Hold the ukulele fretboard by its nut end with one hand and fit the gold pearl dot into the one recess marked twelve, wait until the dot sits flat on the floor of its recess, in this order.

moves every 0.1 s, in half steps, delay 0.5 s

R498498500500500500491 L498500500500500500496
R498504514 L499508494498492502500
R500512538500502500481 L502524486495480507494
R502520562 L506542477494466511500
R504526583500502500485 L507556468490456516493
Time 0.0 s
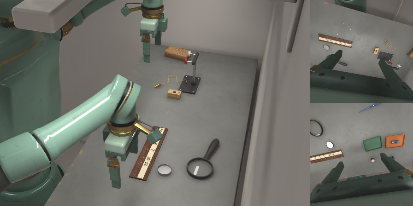C537 R483675409499600500472500404110e426630366 L499658521499600500528500596110e477620588

R503530591 L507560466489450518500
R502532595502502500485 L507562466489448518494
R501534593502504498500e547518549 L507564468489448518500
R501536593502504498486e548522555 L507566468489448518494
R501538593e546522559 L507566468489448516500
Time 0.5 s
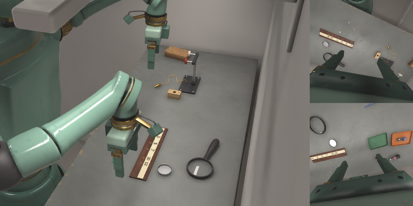C537 R483679419499600500471499404074e430630369 L500665517493600496509504599093e479622587

R503540589500502500485e543522562 L505566471489450516493
R500542587500504500500 L506564475489450516500
R500546587502504500491 L506566477489448518496
R502550583 L507568479489448518500
R501558579502502498500 L505570481489448516500
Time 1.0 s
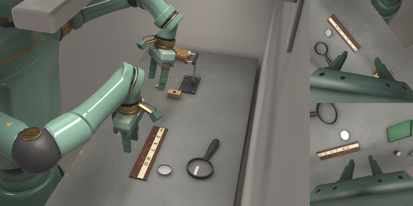C537 R484688444499600500468500405043e444634382 L502683508481596481460511591081e482631585

R501560569502504498500 L504564487489450516500
R501562555 L502560489490454514500
R502556534e506546536 L503548493492462512500
R501548518500502498500e499540518 L501536496493472509500
R499530506 L502522498497482505500
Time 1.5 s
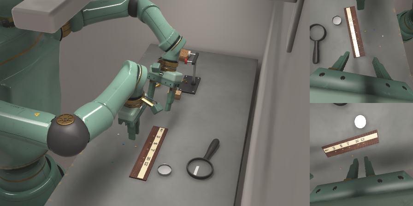C537 R484702467499600500466499406019e454640400 L503701501479590462421507561070e482642586

hold
hold
hold
R500500500
hold
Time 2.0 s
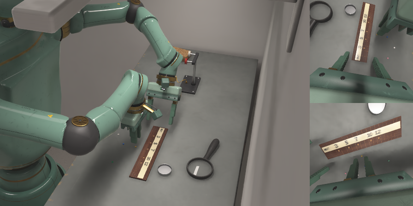C537 R485716478500600500464499407019e457651412 L504714499484585450405500532070e479650589

hold
R500500500 L498500500
R502510498 L498510500
R503520495 L500520500
R503526495 L500524498
R502526498 L500524498
R500518500 L500518498
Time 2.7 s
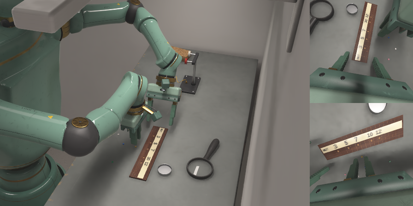C537 R485717478500600500464500407019e457652413 L504715499485585449404500528070e479651589

R500512500 L500512500
R500508500 L498508500
R498506500 L498506500
hold
hold
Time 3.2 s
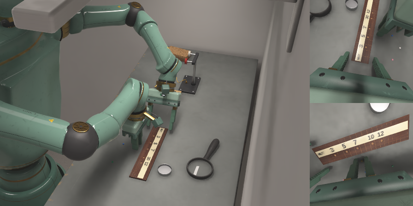C537 R486723477500600500464500407019e456656413 L504721499485585449404500529070e479653588

hold
R498502500500500500494 L500500500500500500494
R498500500
R500500500502500500496 L502500500500500500494
hold
R500500500500500500497 L502500500500500498494
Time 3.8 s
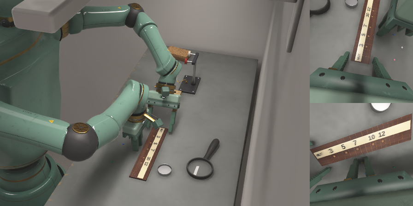C537 R486724477500600500464500407019e456657413 L504723499485585449404500528070e479654588

hold
L500500500500500500494
hold
hold
R500496498
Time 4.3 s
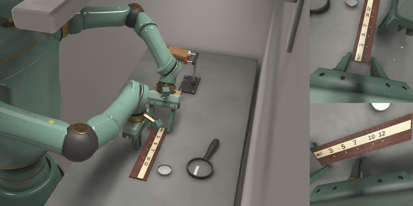C537 R486724477500600500464500407005e456657413 L504723499484585449404499528054e480654587

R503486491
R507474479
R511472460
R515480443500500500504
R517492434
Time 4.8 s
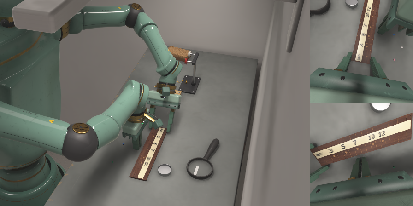C537 R486724477500600500464500407005e456657413 L504723499484585449404499529055e480654587

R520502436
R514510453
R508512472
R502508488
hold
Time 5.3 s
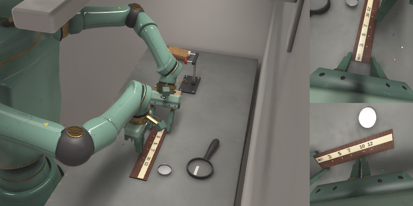C537 R489719467501600500464500407006e455653406 L504723499484585449404499528055e480654587

hold
hold
hold
hold
hold
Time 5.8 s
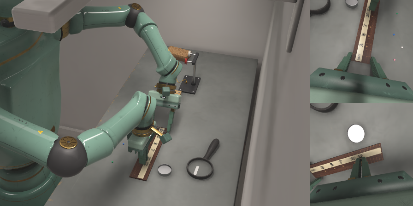C537 R491721458500600500464500407005e452655399 L504723499484585449404499528055e480654587

R498504500
R498506500
R498508500
R498508500
hold
R500502500
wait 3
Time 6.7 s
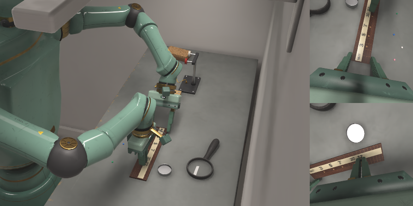C537 R491722458500600500464500407005e452655399 L504723499484585449404499528055e480654587

R500500500500500500510
R500500500500500500509
hold
hold
hold
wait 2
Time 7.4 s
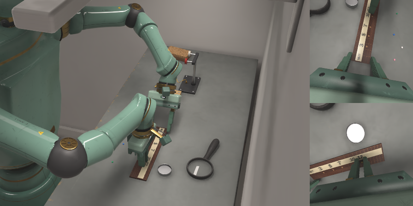C537 R491723458500600500464500407015e452656399 L504723499484585449404499528055e480654587

hold
R498494500
R498488500
R496488501
R494492503500500500486
R494498503
R498502500
R500506500
R500508500
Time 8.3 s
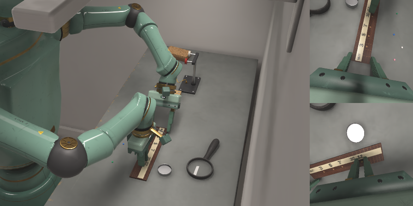C537 R491722458500600500464500407014e452655399 L504723499484585449404499528055e480654587

R498508500
R498508498
R500508500
R500510500
hold
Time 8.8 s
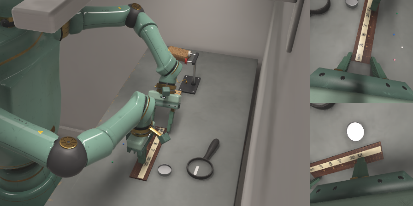C537 R490721458500600500464500407000e452655399 L504723499484585449404499528055e480654587

hold
hold
hold
hold
R500496498
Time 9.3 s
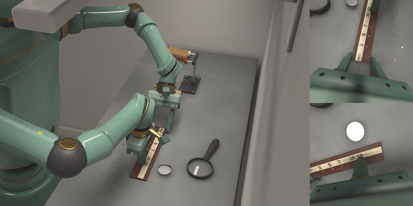C537 R490723459500600500464500407000e452656399 L504723499485585449404499528055e480654587

R500480498
R497454494
R494434491500500500540
R493430481500500500540e494460477
R491434471500500500540
R491450471500500500540
R494468479500500502540
R496486488500500502540
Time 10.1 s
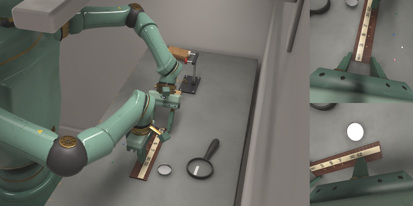C537 R490718458500600500464500407000e452652398 L504723499484585449404499528055e480654587

R499496496500500500530
hold
hold
hold
L500500500500500498513
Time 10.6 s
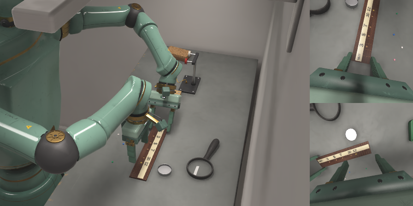C537 R488703452500600500464500407080e450643391 L504723499484585449404499529055e480654587

hold
L498500500
hold
R498498500 L498490500500500500509
L498472502
L501452506500500500514
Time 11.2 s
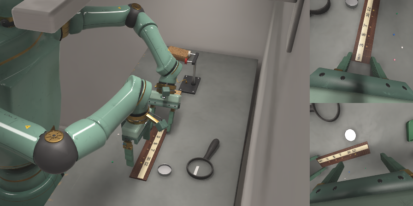C537 R488703451500600500464500407110e449643391 L504723499485585449404500528059e480654587

L502440514
L505432519500502500514
L506430525
L506442525500500500506
L505460519
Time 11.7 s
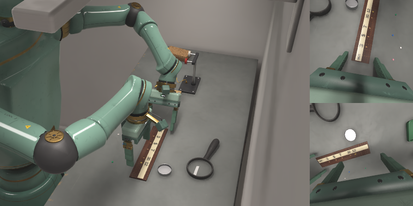C537 R488703451500600500464500407110e449643391 L505720499485585449404500529076e479653588

L502478512
L501490504
hold
hold
hold
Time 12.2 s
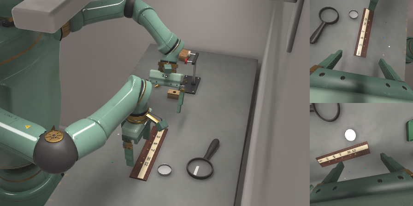C537 R488703451500600500464500407110e449643391 L506703504485585449404500529110e476645593

hold
hold
hold
hold
hold
